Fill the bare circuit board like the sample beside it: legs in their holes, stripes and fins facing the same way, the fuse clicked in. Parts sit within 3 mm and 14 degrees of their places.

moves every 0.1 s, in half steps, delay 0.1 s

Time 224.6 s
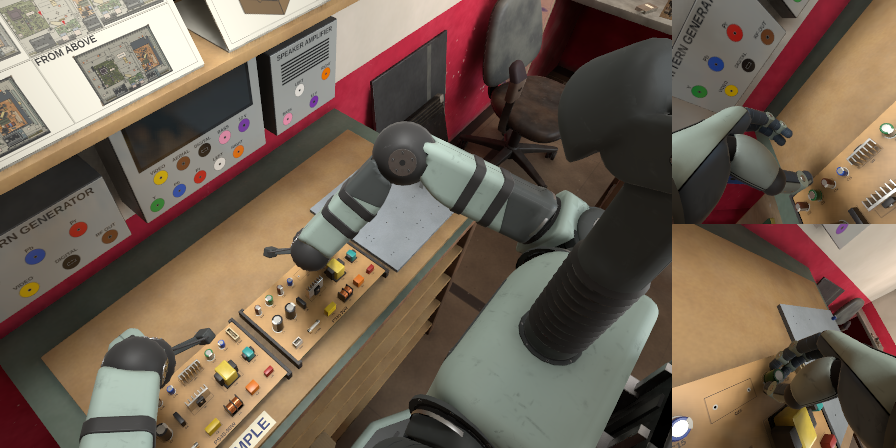C551 R495713402500600503521498598013t512527604i521552606m505552605r491536547e528613376 L427686327500600501576501435044t512489604i520433605m505433606r491466555e457613247

Rt500492500i499508500m500509500r500499504
R504494502
R504490502m500504500r501499504
R503482499i500502500r501499505
R504472502
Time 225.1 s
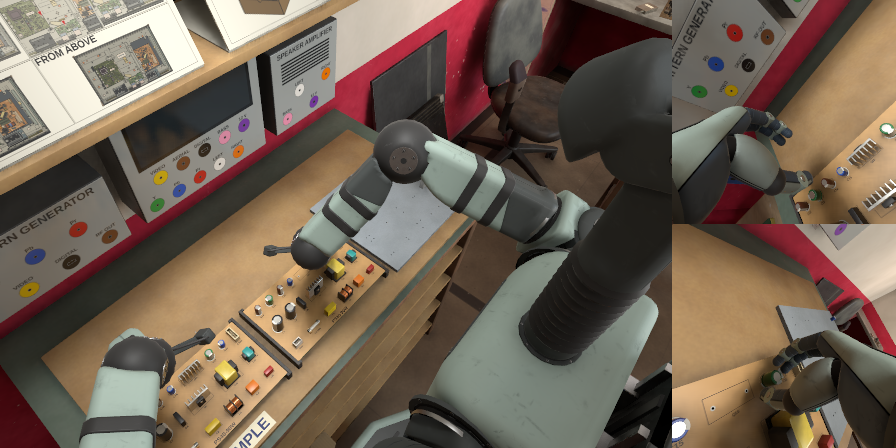C551 R495711402500600503521497598028t512519604i520560606m505561605r491535551e529612376 L427686327500600501576501435044t512489604i520433605m505433606r491466555e457613247

R510466511r500499503
R518468527500502500500t501499500r500500502
R534480559500506500500
R549492588500508500500
R557498603500508500500
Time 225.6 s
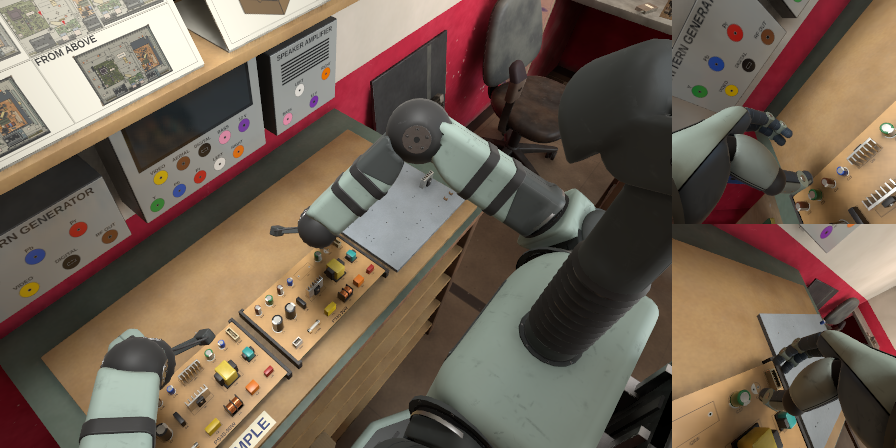C551 R500705411500600503524497597030t513518604i520561606m505561605r492534555e533606380 L427686327500600501576501435044t512489604i520433605m505433606r491466555e457613247

R560498606499510502500
R561498609499510502500
R560498606500508500500
R561498609500508500500
R561498609499510502500
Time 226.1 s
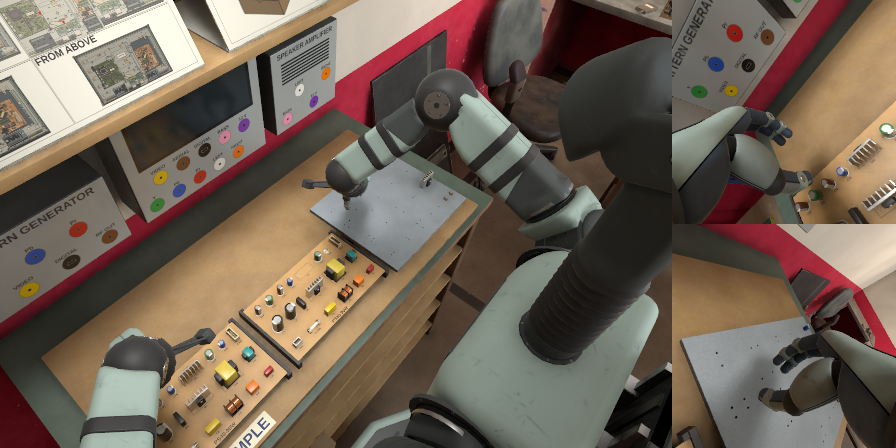C551 R516705440500600502532498595030t513518604i520561606m505561605r492534556e544604397 L427686327500600501576501435044t512489604i520433605m505433606r491466555e457613247

R559500608499510502500
R560500607500508500500
R560500606500508500500
R558502606499508502500
R555508598500508500500
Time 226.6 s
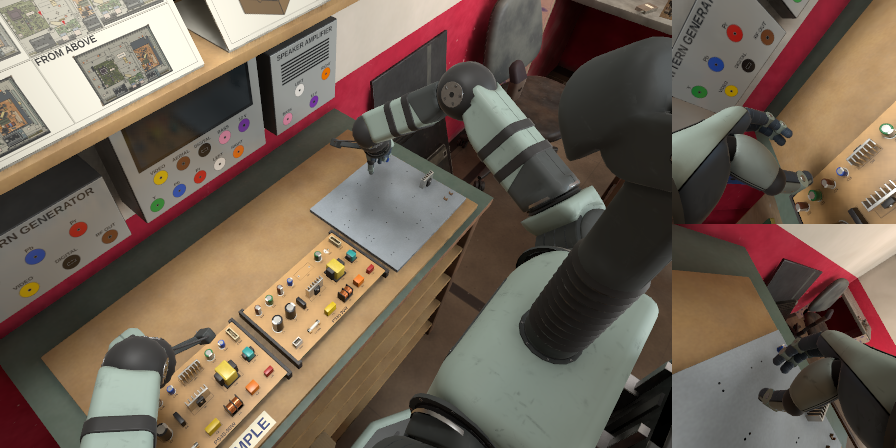C551 R532705469500600501540499592030t513518604i520561606m505561605r492534556e555609408 L427686327500600501576501435044t512489604i520433605m505433606r491466555e457614247

R547516583500508500500
R531524555
R518526531502502501500
R508516511
hold
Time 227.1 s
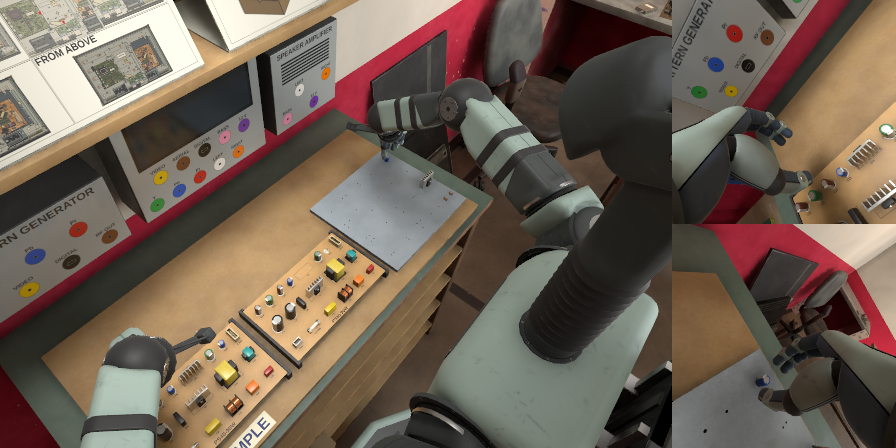C551 R541711486500600501544499590030t513518604i520561606m505561605r492534556e559620414 L427686328500600501576501435044t512489604i520433605m505433606r491466555e457614247

R501498498
hold
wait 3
R504498497
hold
hold
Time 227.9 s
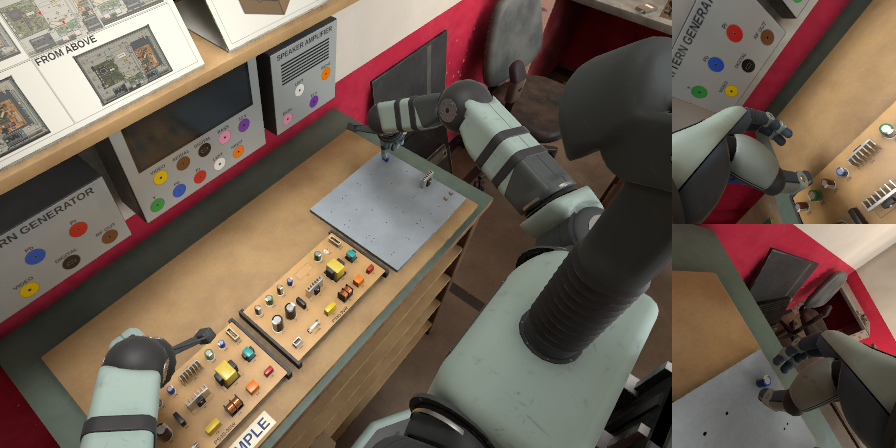C551 R541711486500600501544499590030t513518604i520561606m505561605r492534556e559621415 L427686327500600501576501435044t512489604i520433605m505433606r491466555e457613247

R503500499
hold
hold
R503506499t500503500i500495500m500497500
R501516498500502500500t500505500i500494500m500496500
R501518498i500494499m500496500
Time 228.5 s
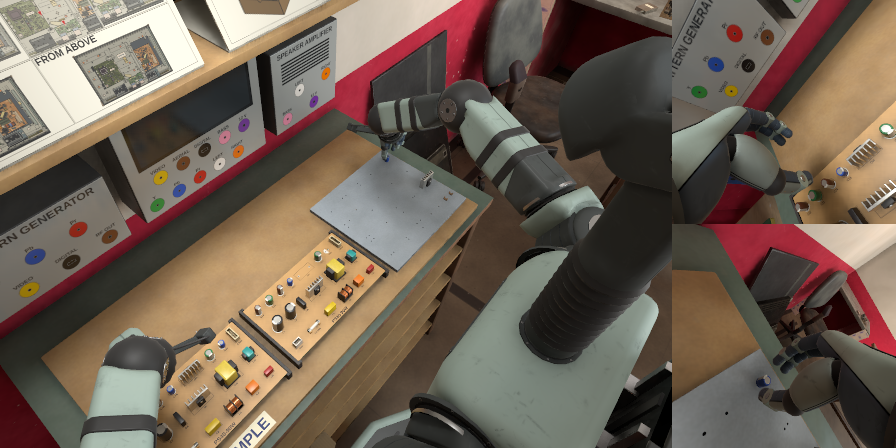C551 R542712486500600501544499590027t513519604i520558606m505559605r492534556e559622415 L427686327500600501576501435044t512489604i520433605m505433606r491466555e457613247

R501518498t500504500i500494499m500496500
R503512499t500504500i500495500m500496500
R504506497m500496500
R504502497t500504500i499496500m500496500
R501500498t499504500m500496500
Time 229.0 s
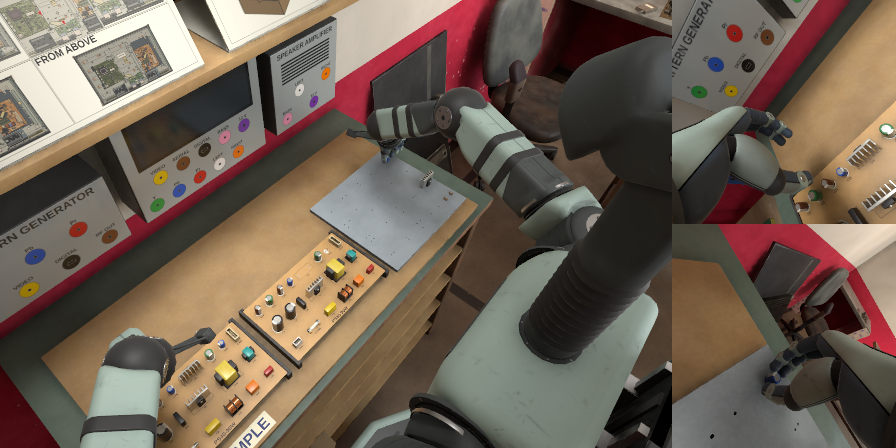C551 R542716486500600501545499589014t513525604i520551605m505553605r492534556e558625415 L427686327500600501576501435044t512489604i520433605m505433606r491466555e457613247

Rt499504500m500496500
Ri501500500m500498500
Rt501504498i500498499m500499499r500500499
R503496499t501508497i499496499m500497498r500500497
R503482499t501511496i499494498m499495497
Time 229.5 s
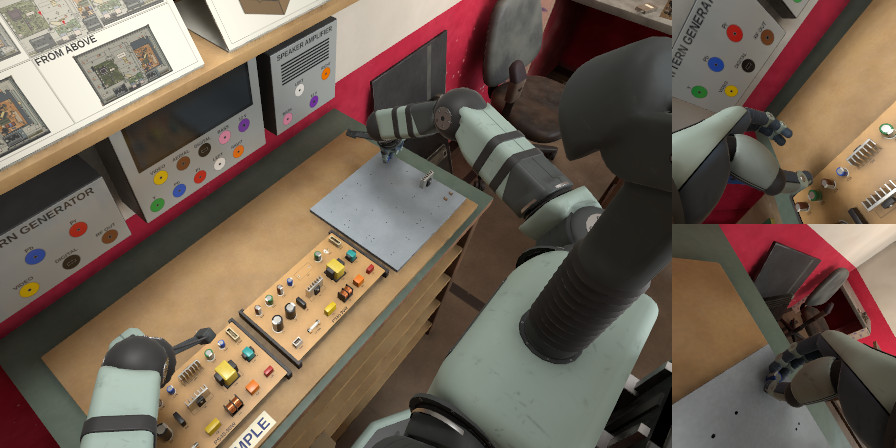C551 R541716486500600501545499589007t513529604i520548605m505550605r492534555e558625415 L427686327500600501576501435044t512489604i520433605m505433606r491466555e457613247

R503468495500498500500t501509497
R494458480500490500500r500500498
R482456458500478500500m500496499r500500498
R466464428500458500500r500500498
R452478401500444500500r500500498
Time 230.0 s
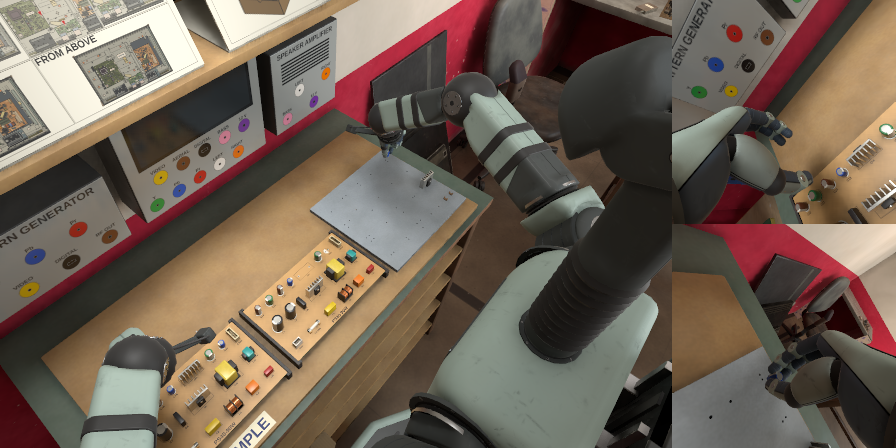C551 R538707480500600501534499594005t513531603i520546605m505549604r492534551e561610413 L427686328500600501576501435044t512489604i520433605m505433606r491466555e457613247

R446488387501436498500
R444496382501434498500m500495498r500500498
R444500382500432500500e502464481
R444500382499432502500e502474486
R446500383499432502500r500501499
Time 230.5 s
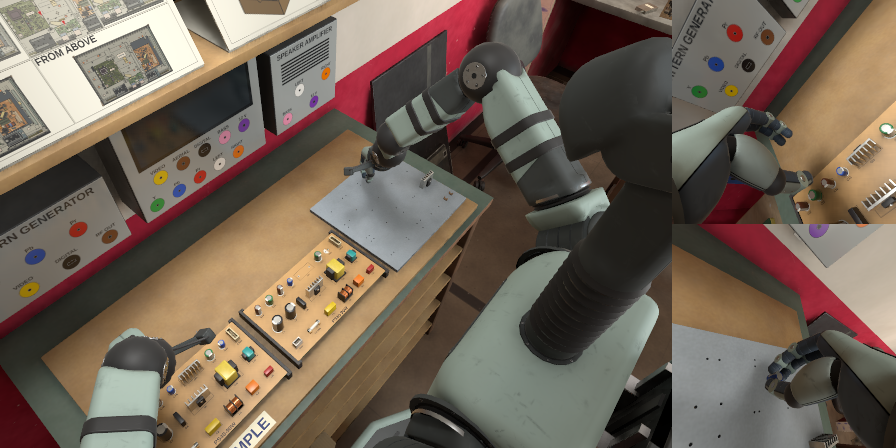C551 R522705449500600502473498596005t513531603i520546605m505549605r492534549e562597406 L427686327500600501576501435044t512489604i520433605m505433606r491466555e457613247

R444500382500432500500t500508498
R444500382500434500500
R443500384499434502500r500501499
R449502393499438502500t500510497i498495499m500494498
R456506408499446502500t501511496i498494498m500493497
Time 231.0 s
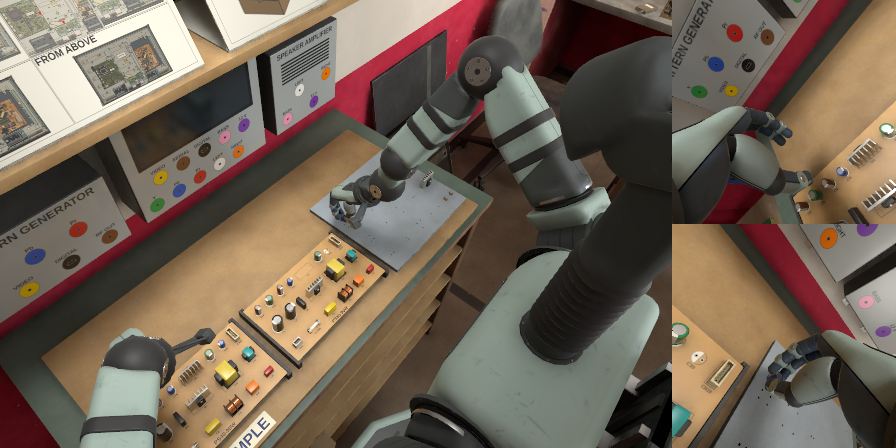C551 R508705421499600502425498567005t513531604i520546605m505549605r492535548e559594402 L427686327500600501576501435044t512489604i520433605m505433606r491466555e457613247

R472518442499466502500t501509496i499495498m500494497
R491528478497486501500t501509497
R502522496
R504508502500500500500t500509497i499496499m500495498
hold
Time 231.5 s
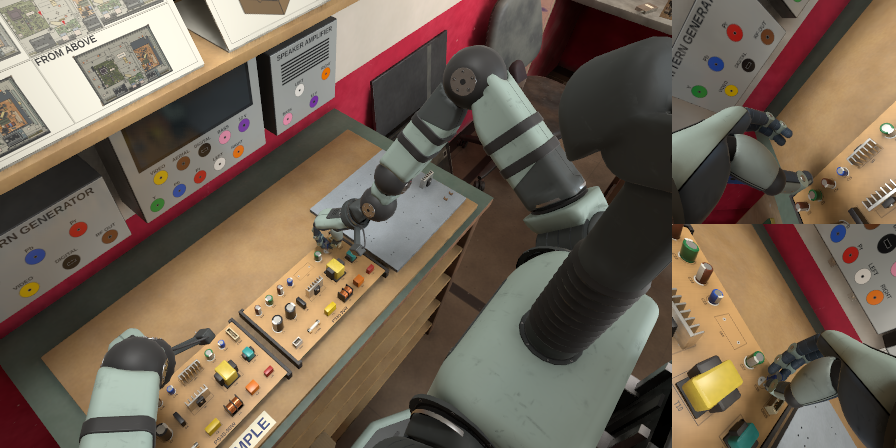C551 R501710407498600500410498544004t513530604i520546605m505549604r492536547e555598402 L427686327500600501576501435044t512489604i520433605m505433606r491466555e457613247

hold
hold
hold
hold
R503500504
hold
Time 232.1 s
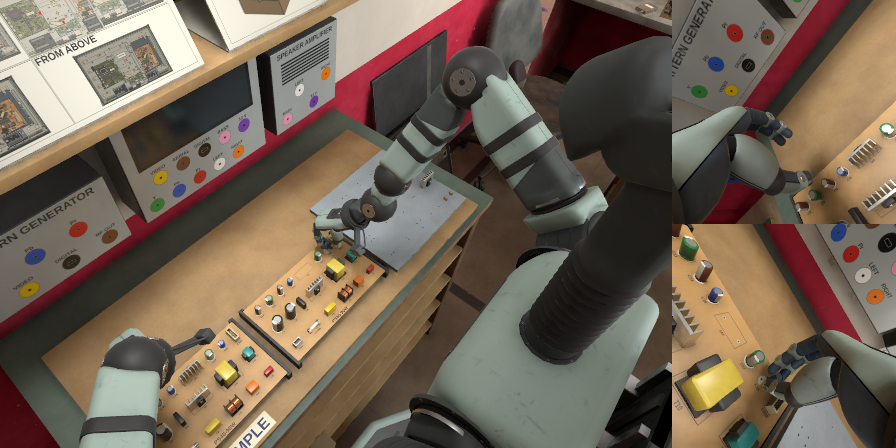C551 R501710408498600501410498544004t512530604i520546605m505549605r492536547e554598402 L427686327500600501576501435044t512489604i520433605m505433606r491466555e457613247

hold
hold
R503500499500496500500
R501502498500490500500
R501504498500490500500
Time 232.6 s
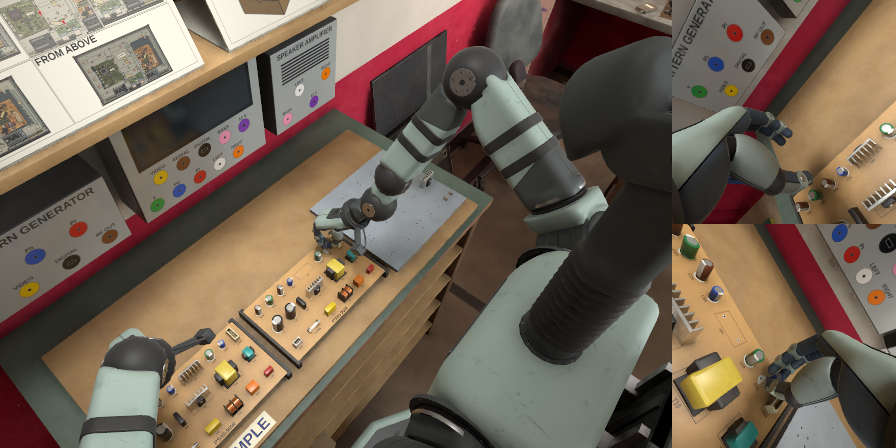C551 R501710408498600501409498542004t512530604i520546605m505549605r492536547e555598402 L427686327500600501576501435044t512489604i520433605m505433606r491466555e457613247

R501508498500494500500
R503508499
R503506499
hold
R500500500
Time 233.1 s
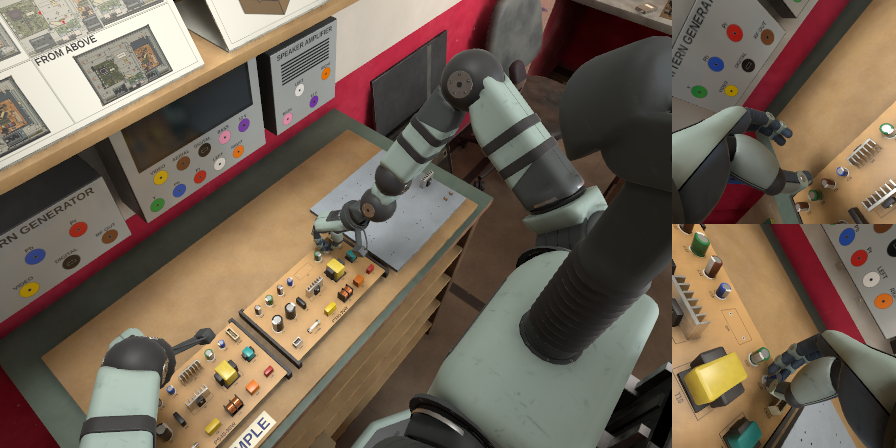C551 R501712408498600501408498539004t512530604i520546605m505549605r492536547e554600403 L427686327500600501576501435044t512489604i520433605m505433606r491466555e457613247

R500500500
R504500497
R505500498
R504500502
hold
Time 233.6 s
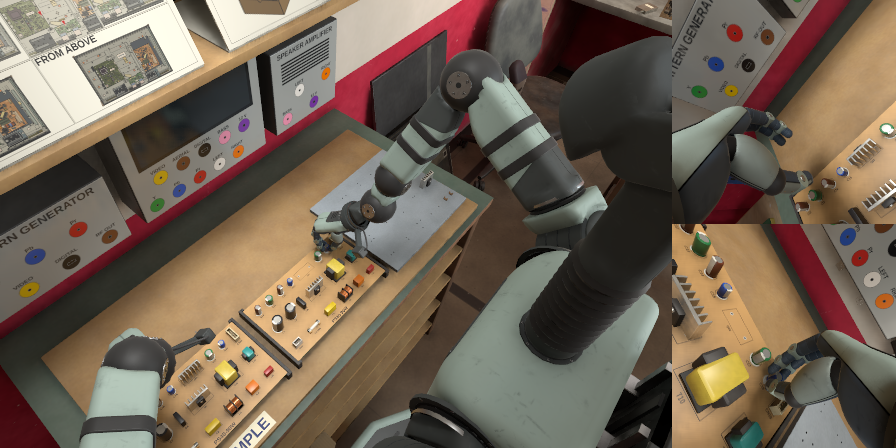C551 R501713407498600501408498539004t512530604i520546605m505549605r492536547e554600403 L427686327500600501576501435044t512489604i520433605m505433606r491466555e457613247

R502502501
R503504499
R503504499
R502504501
hold
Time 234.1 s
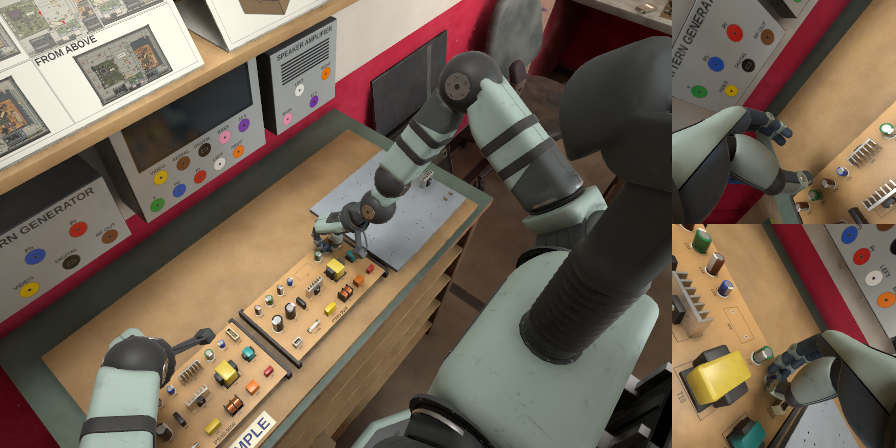C551 R501714408498600501408498539004t512530604i520546605m505549605r492536547e554601403 L427686327500600501576501435044t512489604i520433605m505433606r491466555e457613247

hold
R503498499t501507498m500496498
Rt500502499i500499499m500498499
Rt500499500i500501500m500501500
hold
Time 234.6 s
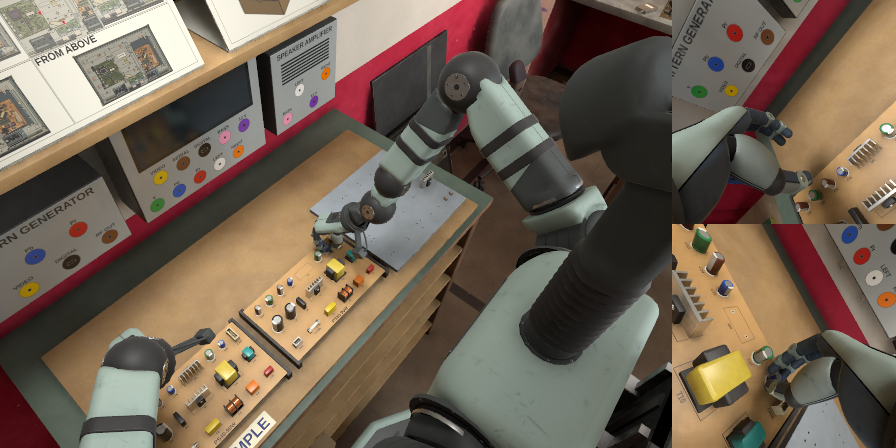C551 R501714408498600501408498539006t512529604i520546605m505549605r492536547e554601403 L427686327500600501576501435044t512489604i520433605m505433606r491466555e457613247

Ri500501500m500501500
Rt500499500i500501500m500501500
R502498501t500497500i500503500m500503500
Rt500492500i500510500m500507500r500499502
R502494501t500490500i500513500m500510500r500499504
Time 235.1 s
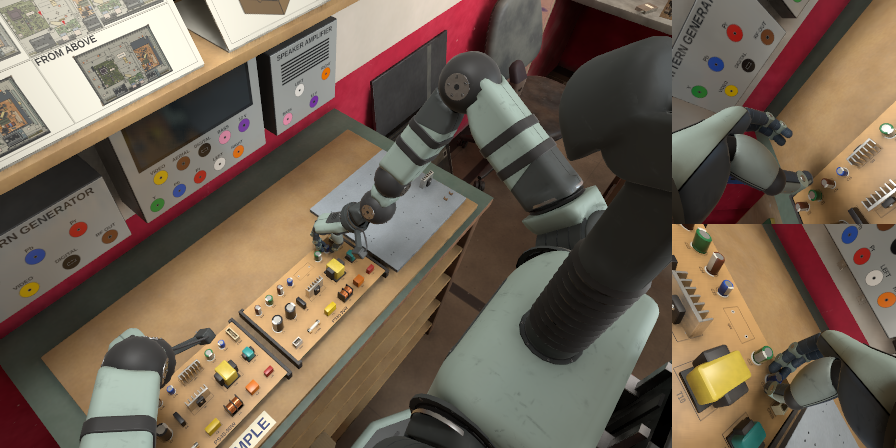C551 R501714408498600501408498539011t512527604i520549605m505552605r492536547e554601403 L427686327500600501576501435044t512489604i520433605m505433606r491466555e457613247

R503490499t500491500i500512500m500509500r500499505
R503480499r500499505
R505472503r500499504
R522474515500502500500
R540478533500506500500r500500502
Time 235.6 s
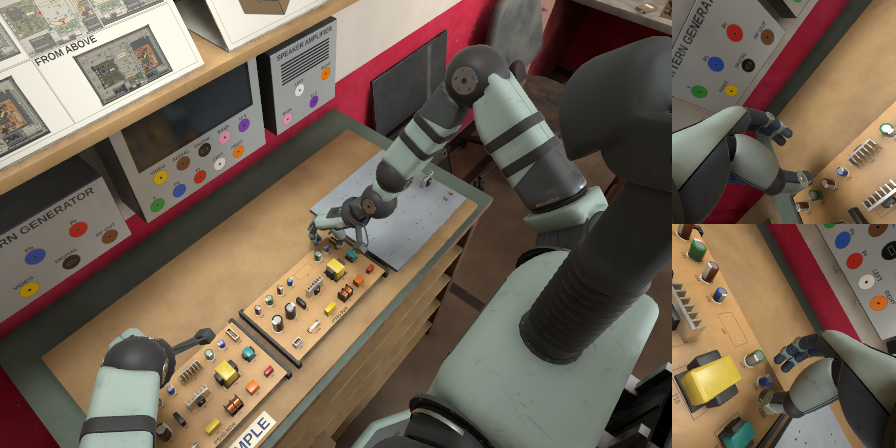C551 R501709408498600501408498539033t512517604i520563605m505562605r492534554e556598402 L427686327500600501576501435044t512489604i520433605m505433606r491466555e457613247

R562486552500508500500
R579492567500510500500
R590496577498512499500
R592498580498514499500
R594498581500514500500e587508531
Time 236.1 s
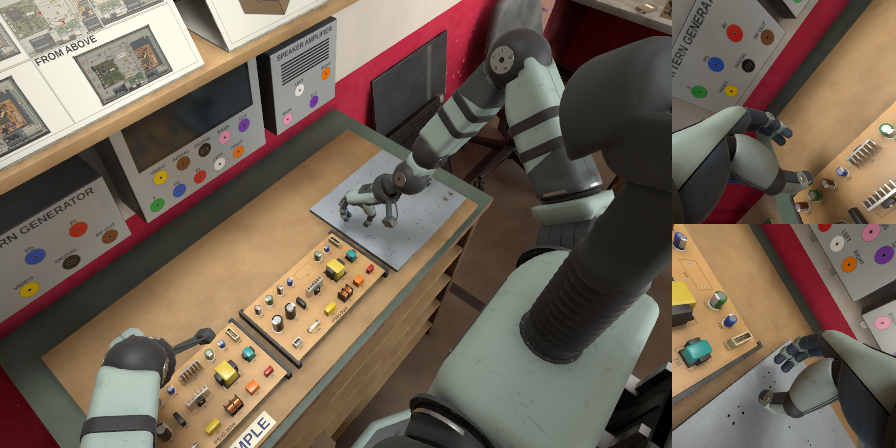C551 R520707424499600500412499547034t512517604i520563605m505563605r492534555e572595409 L427686327500600501576501435044t512489604i520433605m505433606r491466555e457613247

R593498583500514500500
R593500583500514500500
R592500580501512498500
R592498580501512498500
R592498580500514500500
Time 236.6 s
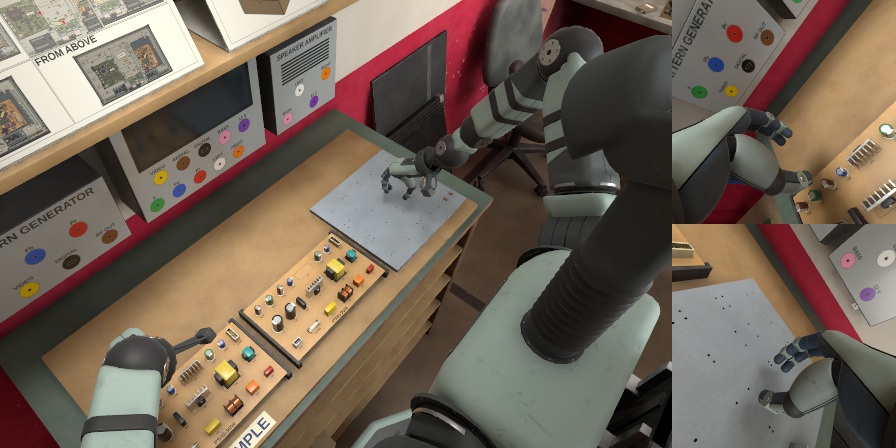C551 R546707447500600500418500558034t512517604i520563605m505563605r492534555e594596415 L427686328500600501576501435044t512489604i520433605m505433606r491466555e457613247

R585500572500514500500
R574502562501512498500
R554504544499508497500
R535506528500504500500
R518504513500502500500
